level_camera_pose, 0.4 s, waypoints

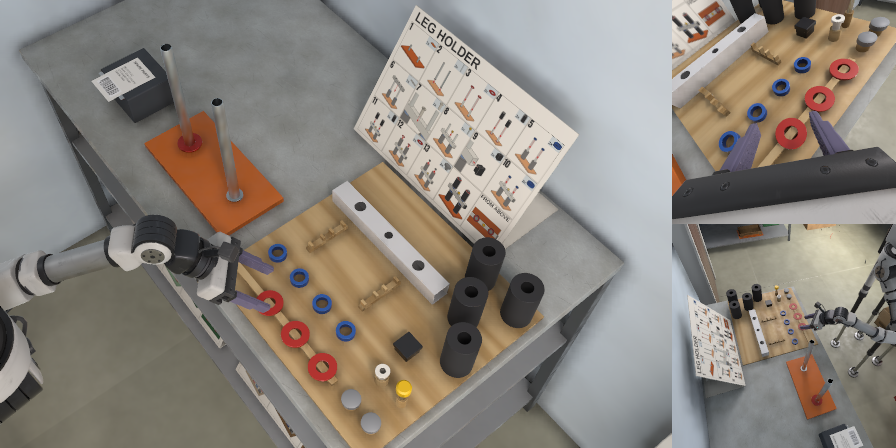R -130 1189 656, 74 67 -3, -3 0 -100, 67. Camera 2039, 0 83 55, 100 0 0
R467797414574567497497500400067

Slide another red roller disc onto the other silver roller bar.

R469808413574567497497500400067
